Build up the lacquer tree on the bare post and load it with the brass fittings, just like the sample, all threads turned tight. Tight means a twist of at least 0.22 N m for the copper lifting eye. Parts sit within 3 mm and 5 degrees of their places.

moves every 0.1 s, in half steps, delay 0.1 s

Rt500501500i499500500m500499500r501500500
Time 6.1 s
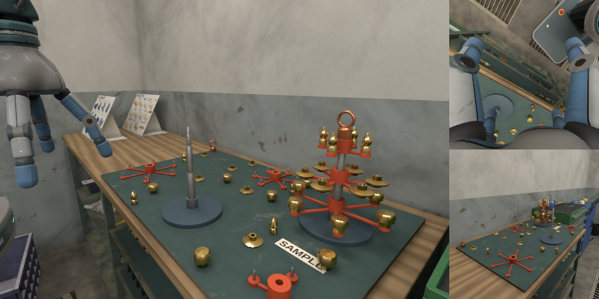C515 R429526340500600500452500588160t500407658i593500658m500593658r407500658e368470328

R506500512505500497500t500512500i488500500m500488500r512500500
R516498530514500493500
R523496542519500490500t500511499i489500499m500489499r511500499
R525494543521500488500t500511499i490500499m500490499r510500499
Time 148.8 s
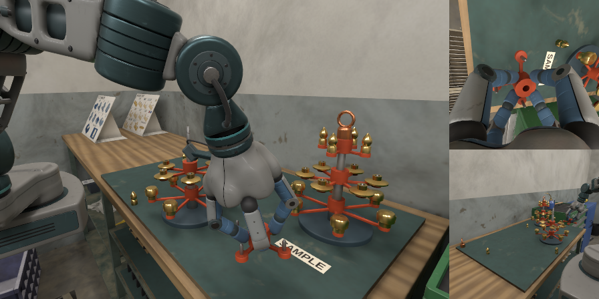C515 R513554338527594522596472502031t500475657i526500657m500525657r476500657e430477334

R457416564497502495500i467501481r530501483
R458418564497502495500i467501481r530501483
R458418564497502495500
R458418564499504498500
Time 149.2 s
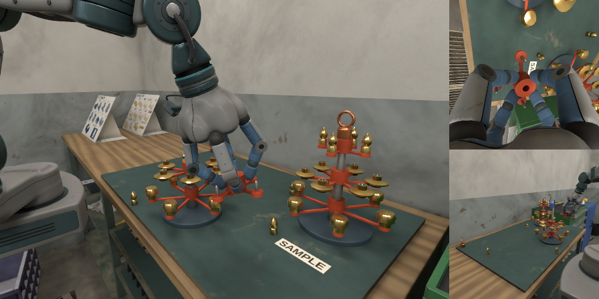C515 R503534353533593518594467501030t500475657i526500657m500525657r476500657e411465344

R462418567498504500500
R465420570500504500500
R463426573500504502500
R457436578501504504500
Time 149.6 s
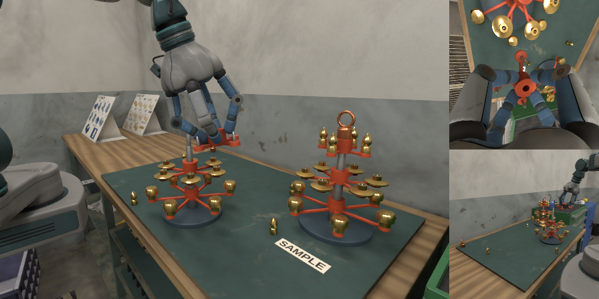C515 R495517368534593516594466498030t500475657i526500657m500525657r476500657e402461349

R454458586504506509500
R451480589505506513500
R452500583505506515500
R457512572503506513500i467501481r529501483
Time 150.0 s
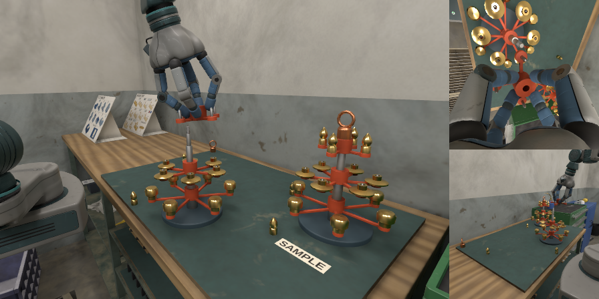C515 R485512384528595517596473493030t500475657i526500657m500525657r476500657e400461351

R468512550504506511500i467501481r529501483
R481510530502504509500i467501481r529501483
R493506513i467501481r529501483
Ri467501481r529501483
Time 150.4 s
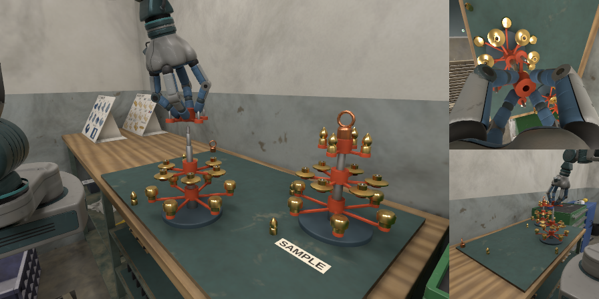C515 R479514394522596517597480489030t500475657i526500657m500525657r476500657e401460352

R498498500500500500500i467501480r529501483
Ri467502480r529502483
R500500500t500521489i467502480r529502483
Ri467502481r529502483
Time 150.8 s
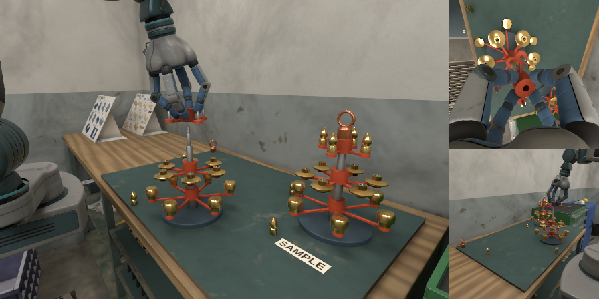C515 R479514394522596517597480489030t500475657i526500657m500525657r476500657e400460352

Ri467502481r529502483
R500502500502498499500i467502481r529502483
R500506500504496499500i467502480r529502483
R500506498504496499500i467502480r529502483
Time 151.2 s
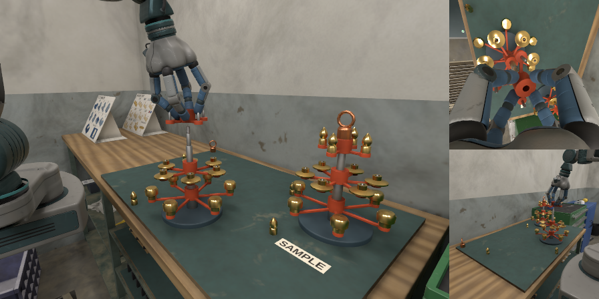C515 R479515394522596518597480490030t500475656i526500657m500525657r476500657e400460352

R500508498504496499500i467502480r529502483
R500512498i467502480r529502483
R500518500i467502481r529502484
R500522500i467502481r529502484
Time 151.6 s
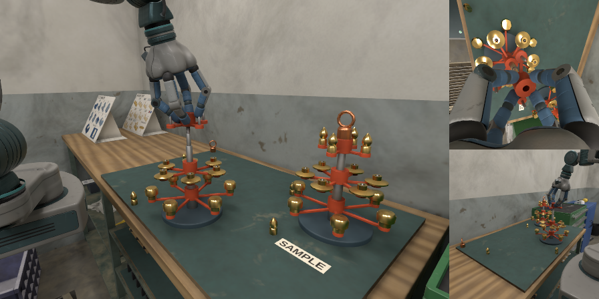C515 R479517393522595521597479491030t500475656i526500657m500525657r476500657e400460351

R500520500500500498500i467502480r529502483
R498520500i467502480r529502483
R500516500i467502480r529502483
R500510500i467502480r529502483
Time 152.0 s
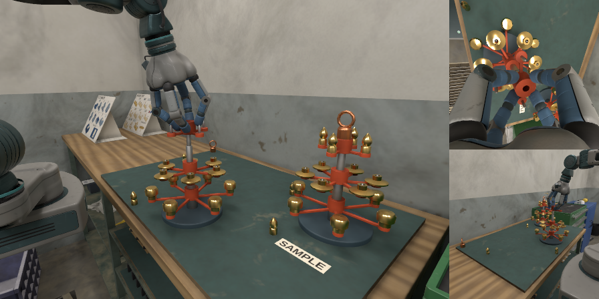C515 R479522393523595521597479491030t500475656i526500657m500525657r476500657e399460351

Ri467502481r529502483
Ri467502481r529502484
Ri467502480r529502483
R500500500i467502480r529502483
R500508500i467502480r529503483
R500516500i467503481r529503484
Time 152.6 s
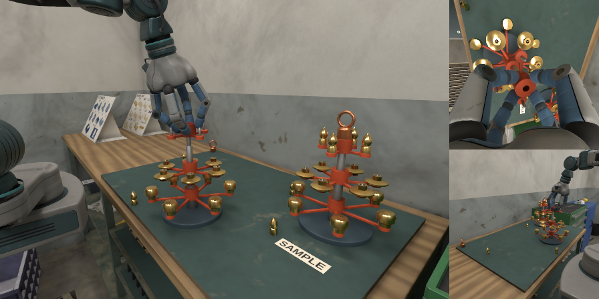C515 R479523393523595521597479491030t500475656i526500657m500525657r476500657e399460351

R500522500i467503481r529503484
R500524500i467503480r529503483
R500520500i467503480r529503483
R502514500i467503481r529503484
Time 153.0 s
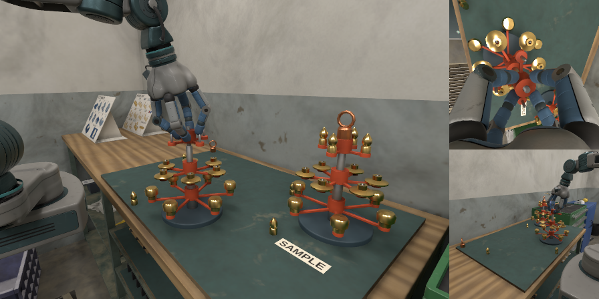C515 R479527394523595521597479491030t500475656i526500657m500525657r476500657e399460351

Ri467503481r529503483
Ri467503481r529503483
Ri467503481r529503484
R500500500i467503481r529503484
R500502500t500516493i475502487m500476488r522502489
Rt500505498i491501497m500492497r508501497
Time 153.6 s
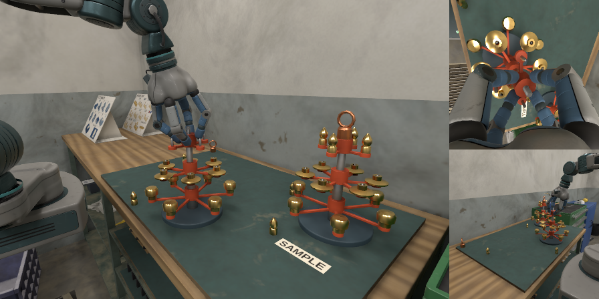C515 R479529394523595521597478491030t500475657i526500657m500525657r476500657e399460351

Rt500499500i501500500m500501500r499500500
Rt500497500i503500500m500503500r497500500
Rt500496500i504500500m500505500r495500500
hold
Ri503500500m500502500r496500500
Rt500498500m500502500r497500500
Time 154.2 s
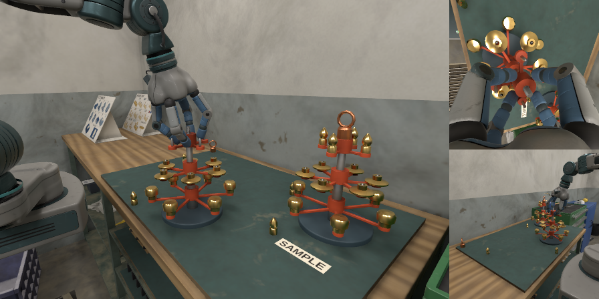C515 R479529394523595521597479491040t500471657i530500658m500530657r471500657e399460351

R500498500t500495500i504500499m500504500r495500500
R499488498
R495478495498498500500i502500500m500503500
R491466494497490497500
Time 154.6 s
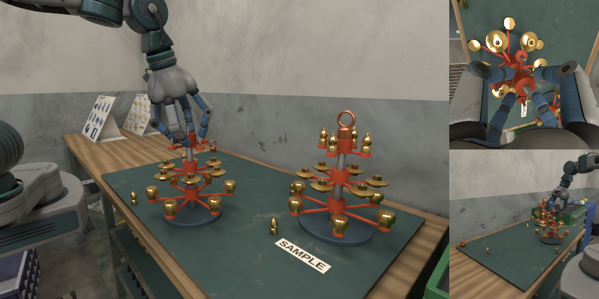C515 R479528393523595521597479491049t500466657i534500657m500533657r466500657e399460351

R489458495495480495500
R489454502491472494500t500505499i492500498m500492498r508500498
R492456508490466491500t500502500i498500500m500498500r502500500
R493462521490464491500t500507498i488500496m500489496r511500496
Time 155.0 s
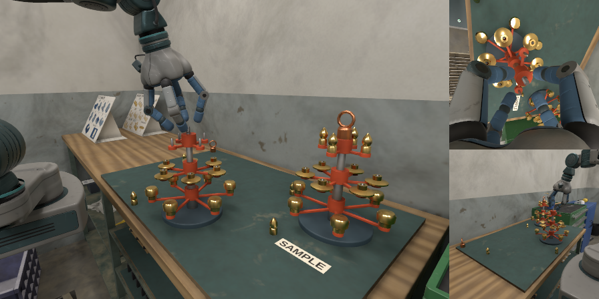C515 R477518393524595520596473512043t500468656i531500657m500530656r470500656e396460350

R493470531490464491500t500498501i501500501m500502501r498500501
R496478544488466491500t500499501i503500501
R499488557488466491500
R501500574489464493500e531502526
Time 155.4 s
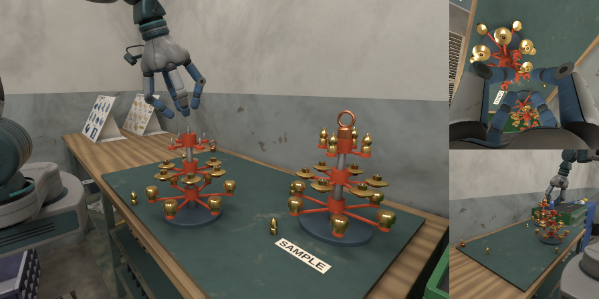C515 R476513400525595519588470536044t500468657i530500657m500531657r469500657e398460351

R505508587489464493500e539504538
R504516597490466491500
R509520605488466491500
R509522605488466491500
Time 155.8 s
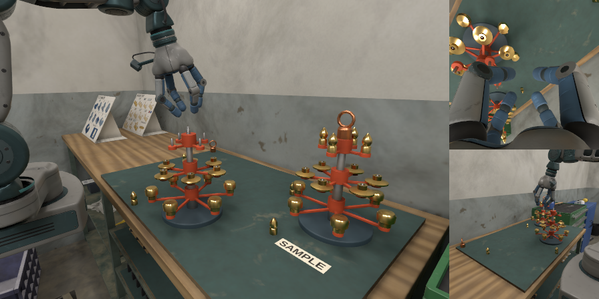C515 R477515420525595517574470560045t500468657i532500657m500532657r468500657e406461358

R505522602490464491500
R506522600490464491500
R508522598488464491500
R507522594488466491500
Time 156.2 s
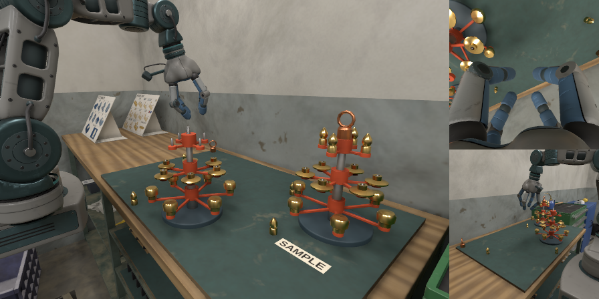C515 R478520441526595516553472580045t500468657i532500657m500532657r468500657e417463373

R506522592490466491500
R508522588490466491500
R509522586488464491500
R507522586487464493500
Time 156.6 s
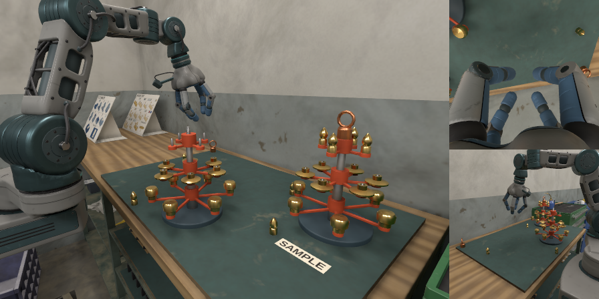C515 R480525463528595514526479594045t500468657i532500657m500532657r468500657e426467394

R506522581487466493500
R506522581490466491500
R505524583490464491500
R505526583487464493500
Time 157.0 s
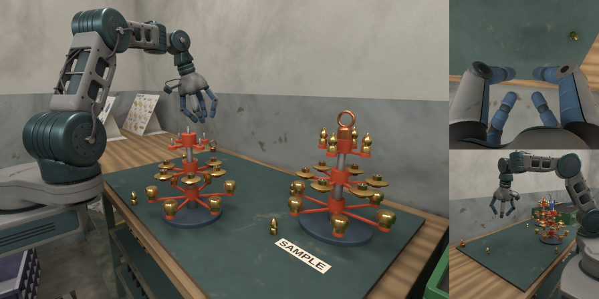C515 R481530481529595513499487599045t500468657i532500657m500532657r468500657e431470411

R507526584487466493500
R509528586487466493500
R507528586487466493500e507534594
R506530588487466493500
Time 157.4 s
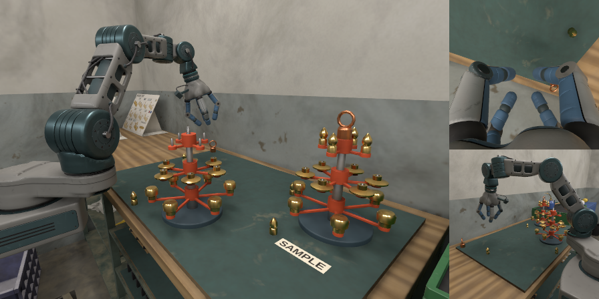C515 R483535497529595511476496597045t500468657i532500657m500532657r468500657e433474426

R506530590487464493500
R508530590487464493500
R508532590487466493500
R507534586487466493500
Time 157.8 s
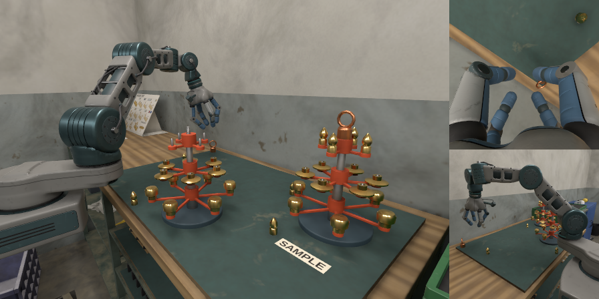C515 R484542516531595509452507587045t500468657i532500657m500532657r468500657e433481447

R506536581487464493500
R506538571487464493500
R506540563487466493500
R504540546489470493500
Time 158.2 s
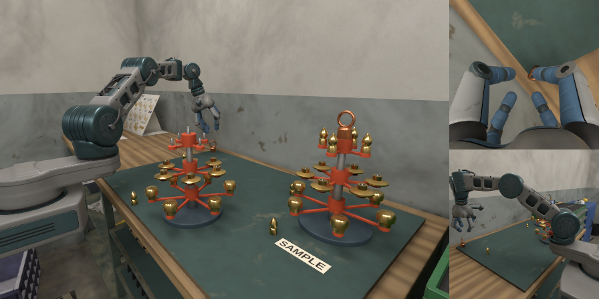C515 R485550533532594508431517570045t500468657i532500657m500532657r468500657e430489467

R503536530491474494500
R505526513495480497500
R503516507497488497500
R500508502498494500500
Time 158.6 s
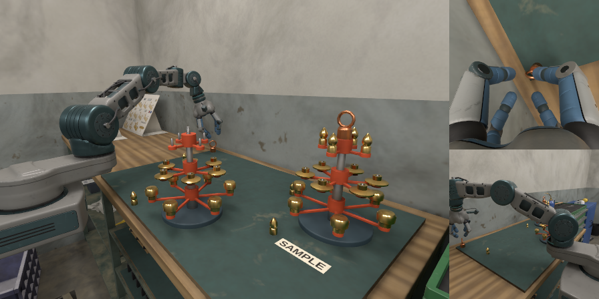C515 R486557538533594508421524556045t500468657i532500657m500532657r468500657e428496475

hold
R502500500500500500500
hold
hold
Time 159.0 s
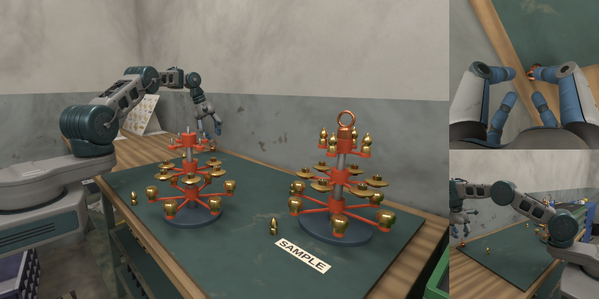C515 R486558538533594507420524555045t500468657i532500657m500532657r468500657e428496475

R499510498
R499522498
R499534498
R496542499e513512487
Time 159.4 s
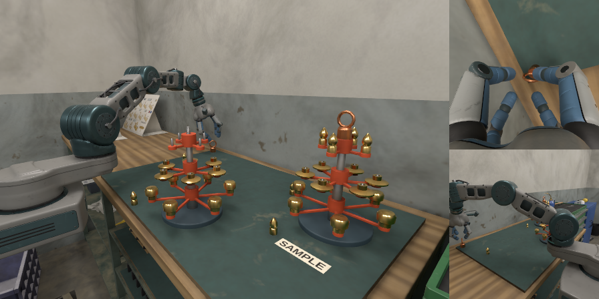C515 R486561538534594507420524555045t500468657i532500657m500532657r468500657e428496474

R498546500
R500544500t500505500i496500500m500496500r504500500
R498540500
R498532500t500505500i495500500m500496500r505500500
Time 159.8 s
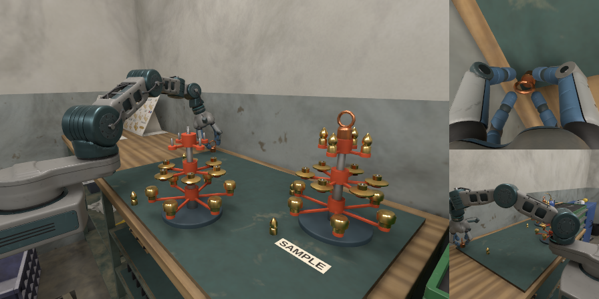C515 R485572538534594507420524555039t500471657i530500657m500529657r470500657e431499472

R502522500t500505500i495500500m500496500r505500500
R500516500t500505500i496500500m500496500r504500500
Rt500505500i495500500m500496500r505500500
Rt500505500i496500500m500496500r505500500
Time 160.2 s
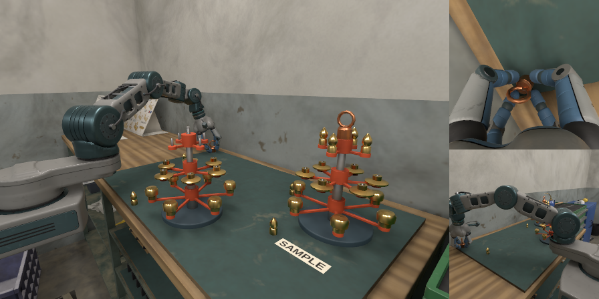C515 R485575538533594507420524555029t500477657i525500657m500525657r475500657e432500472

Rt500505500i496500500m500496500r505500500
Rt500499500i496500500m500501500r499500500
Ri495500500
Rt500506497i493500497m500492497r509500496
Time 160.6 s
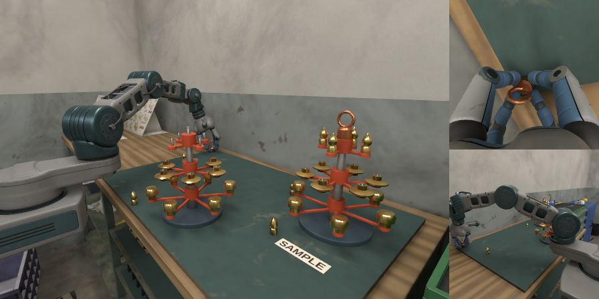C515 R485575538533594507420524555027t500478658i522500658m500524658r476500658e432500472

Rt500516493i481500489m500479490r522500489
Rt500516493i481500489m500478490r524500489
Rt500516492i479500488m500477488r525500487
Rt500516492i479500488m500476487r526500486
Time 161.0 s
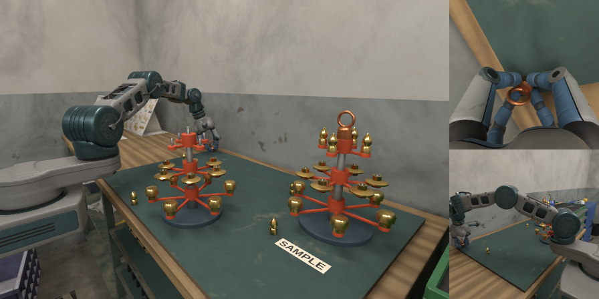C515 R485575538533594507420524555022t500481657i518500656m500522657r478500657e432500472

hold
R500488498
R499476494500502500500
R495470478t500517491i477500486m500474485r528500484
R488474462502502500500t500515492i479500488m500476487r526500486
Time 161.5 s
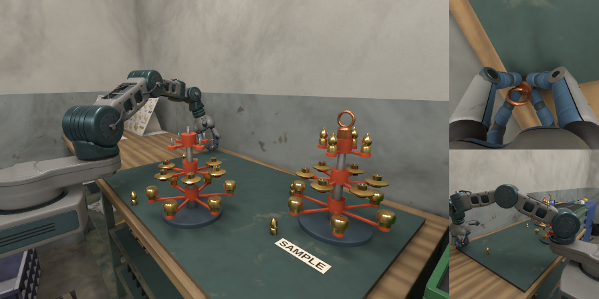C515 R485573538534594507420524555021t500481657i518500656m500522657r478500657e431499471

R485486447t500518490i476500485m500472484r529500483
R484502443500502500500t500520489i473500483m500469481r532500480
R486512452t500522487i470500480m500466478r535500477
R491514467498502501500
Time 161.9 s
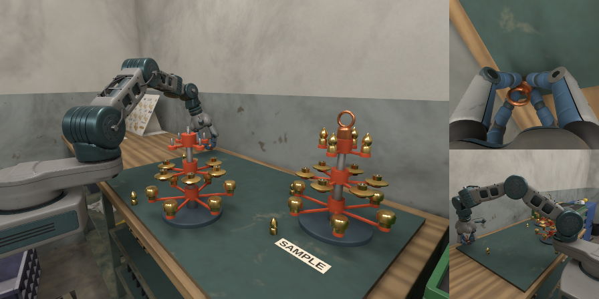C515 R482570528534594508421524557021t500482656i518500656m500522657r478500657e432490461

R498514483t500521488
R499516496
R500514500500500500500
R500512500
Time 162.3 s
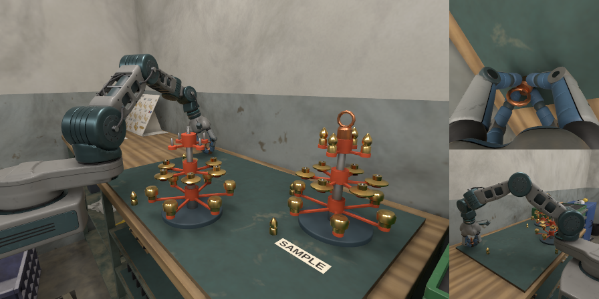C515 R481574523534594507421524557021t500482656i518500656m500522657r478500657e432489458

Ri471501481r535501477
hold
hold
Rt500511495i485500492m500482491r519500491
Rt500501500i499500500m500499500r499500500
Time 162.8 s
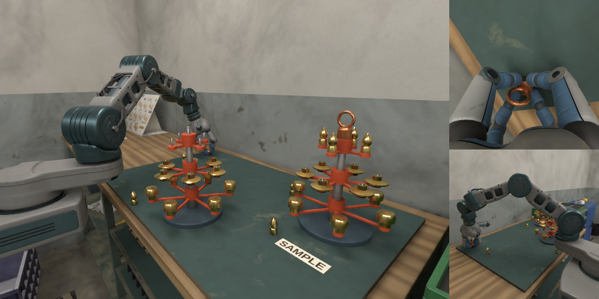C515 R481575523534594507421524557021t500482656i518500656m500522657r478500657e432489458

Rt500498500i502500500m500502500r498500500
Rt500496500i504500500m500504500r496500500
Rt500491500i509500500m500508500r493500500
Rt500490500i509500500m500508500r493500499
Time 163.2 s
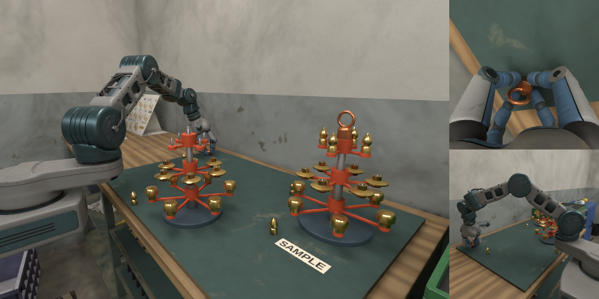C515 R481575523534594507421524557028t500478657i521500656m500525657r475500658e433489458

Rt500494501i507500501m500504501r496500500
Rm500503501r499500500
R500494500t500497501i504500501m500506501r498500501
R500480500t500497500r498500500
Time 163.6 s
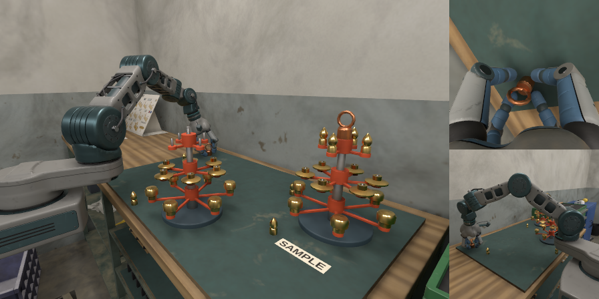C515 R481575523534594507421524557040t500470658i529500657m500529657r469500657e433489458

R496464499498498508500i503500500m500503500
R488452499496496519500m500499500e513496497
R491450502494496527500e522506501
R504452501492496533500
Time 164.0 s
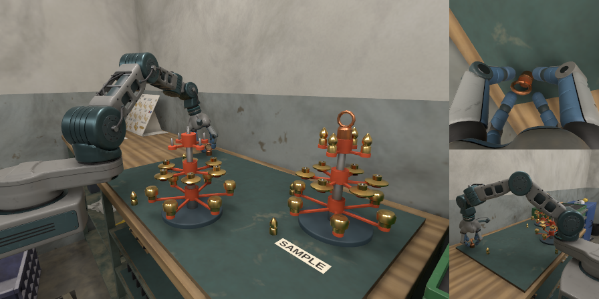C515 R480568523528596506419520555047t500467658i532500657m500534658r468500657e433487457

R512460503493494531500
R516476504494496527500
R514488501496498519500
R510496500497498512500
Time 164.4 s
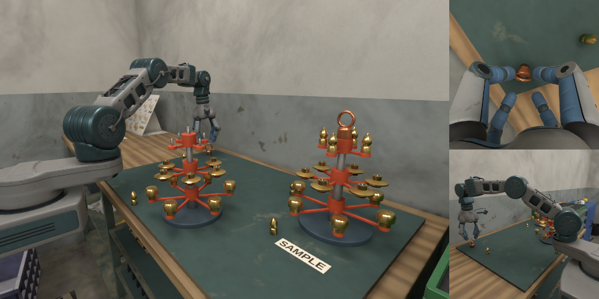C515 R480560524506600501415505552046t500467658i532500657m500533658r468500657e441492461

R504500499501498506500
hold
hold
hold
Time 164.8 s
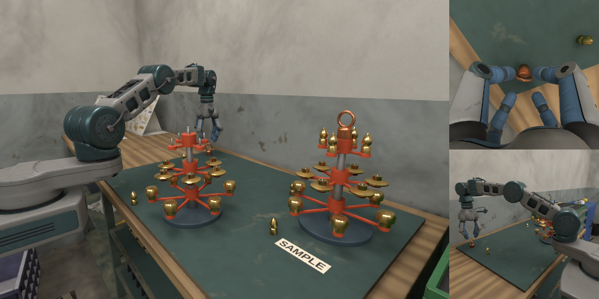C515 R482560523501600500414500551046t500467658i532500657m500533658r468500657e445496461

R500508500
R502520499500500502500
R502532500
R500540500
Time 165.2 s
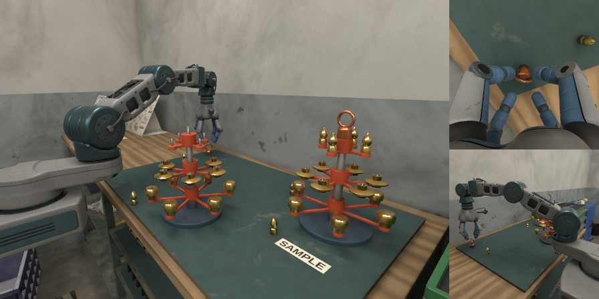C515 R482563523500600500414500551046t500467658i532500657m500533658r468500657e446497461

R498544500
R500542500t500505500i495500500m500495500r505500500
R502536500
R500530500t500505500m500495500r505500500
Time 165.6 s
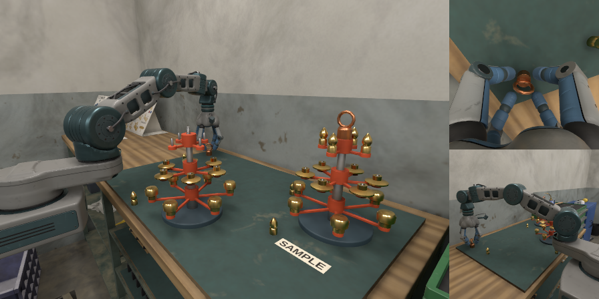C515 R482571524500600500414500551044t500468658i532500657m500532658r468500657e446499461

R500520500t500505500i495500500m500495500r505500500
R500514500t500505500i495500500m500495500r505500500
R500506500498500500500t500505500i495500500m500495500r505500500
Rt500505500i495500500m500495500r505500500
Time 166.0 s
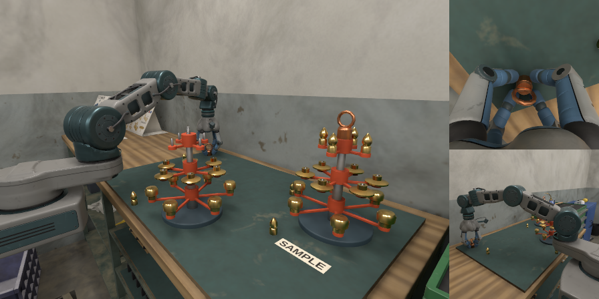C515 R482576524500600500414500551031t500475658i525500657m500525658r475500657e446501461

Rt500505500i495500500m500495500r505500500
R500500498t500501500i495500500m500494500r502500500
Rt500502499i499500499m500498499r502500499
Rt500510495i487500493m500485492r515500493
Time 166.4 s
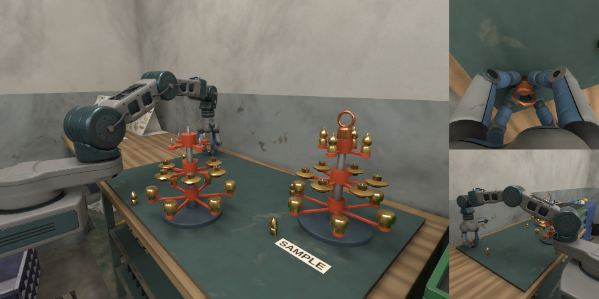C515 R482576524500600500414500551024t500479658i521500658m500521659r478500658e446501462

Rt500518491i477500487m500476486r525500486
Ri476500486m500474485r526500485
Rt500517491m500475486
Ri477500487r524500486
